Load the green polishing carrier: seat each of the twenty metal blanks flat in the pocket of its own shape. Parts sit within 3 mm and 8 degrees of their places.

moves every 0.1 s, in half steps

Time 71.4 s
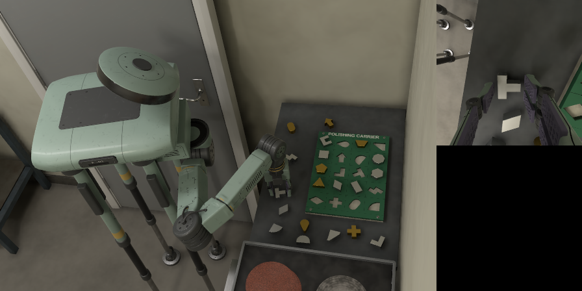C550 R490889510500600500600500504046e425841449

R500510500500500500500
R500506500500500500486
hold
hold
hold
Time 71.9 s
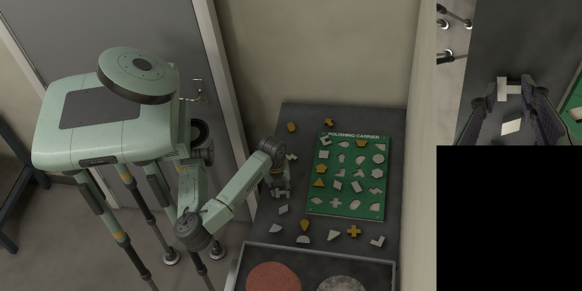C550 R490890510500600500600500504036e425842449

R500500500500500500493
hold
R500498500
R500484500
R502468501500502500500
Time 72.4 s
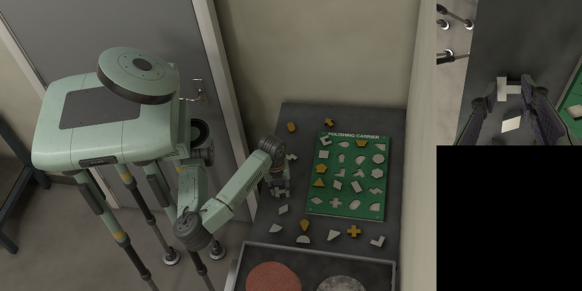C550 R490888510500600500600500504035e425841449

R510458501500512500500
R520456504500524500500
R538462507500544500500
R552474509500562500500
R560484509500570500500
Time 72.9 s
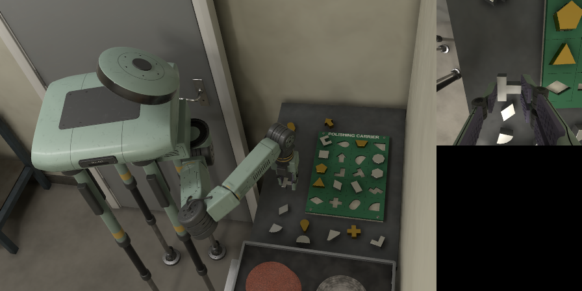C550 R499878512499600500594501465035e431830452

R557494510501570498500
R557498510501570498500e543476517
R560500509501570498500e551494513
R560500509501570498500e552494515
R557500510500572500500e554504514
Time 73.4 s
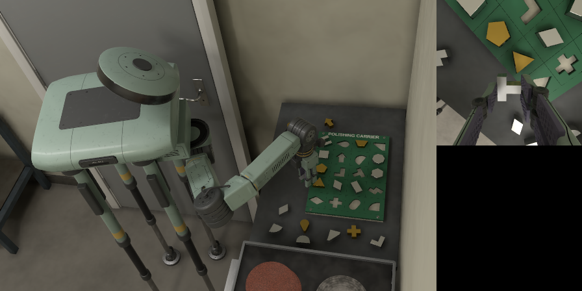C550 R515877514500600500552500415035e444824457

R557500510498572499500e552502515
R560500509499570498500e551504517
R557500510501568498500e549508516
R559500511501572498500e548502520
R559500511500572500500e545490525
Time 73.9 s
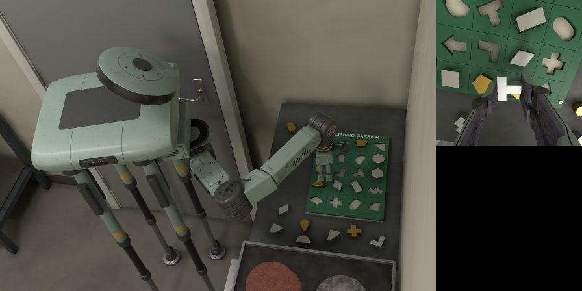C550 R531878518499600500487500401035e459825462

R557500510498570499500e548506522
R558500508499572498500e547508524
R558500508501570498500e540498526
R557502510501568498500e539488532
R559506511498570499500e540488534
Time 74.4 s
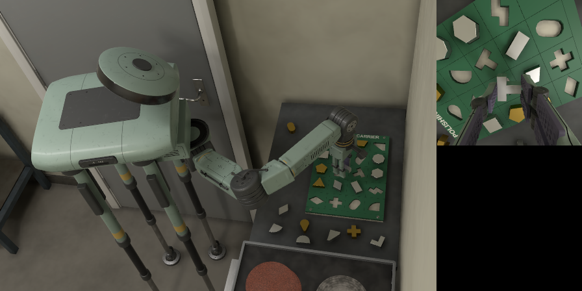C550 R547878520499600500428500430035e471824470

R557512510498570499500e544510529
R557518510501568498500e545528523
R543520508501552498500
R526516505501534498500
R512508501499516498500
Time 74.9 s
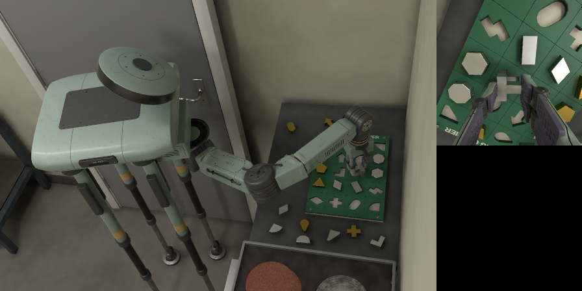C550 R559882523500600500404500471035e481828477

hold
R500500500500500500500
hold
R500500500
R500510500
R500520500
R500520500
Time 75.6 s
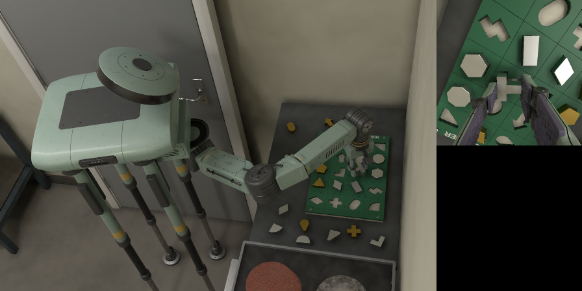C550 R559885523500600500404500472035e481829477

R500516500
R500512500
R500512500
R500508500
R500504500500498500510
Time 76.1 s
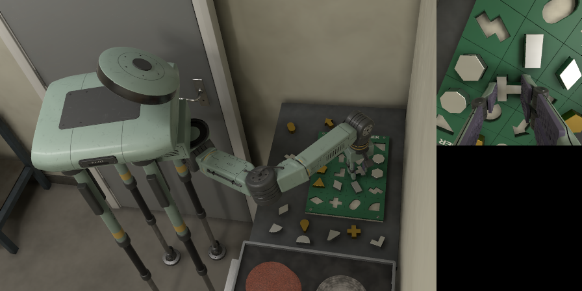C550 R559888523500600500404500472035e482830476

R500502500500498500508
hold
hold
R500496500
R500484500
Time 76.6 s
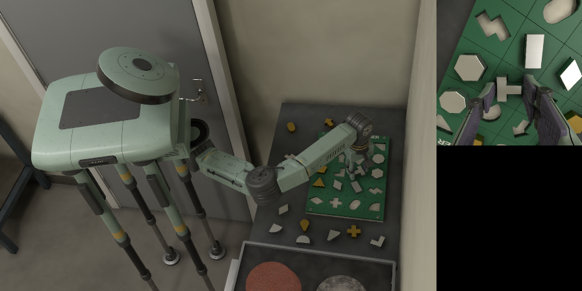C550 R559888523500600500404500471043e482830476

R498470499500502500500
R486462492500506500500
R468464480500510500500
R444470463500518500500
R423478451500524500500
